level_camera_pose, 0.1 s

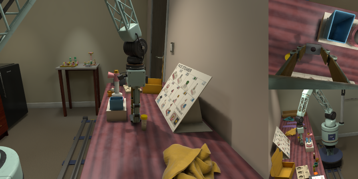R 6 381 806, 0 100 0, -13 0 99, 71. Base. Camera 423, 0 29 96, 100 0 0
R501595452500600500487500599071 B500500500

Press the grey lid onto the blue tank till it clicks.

R501586452500600501475499597062
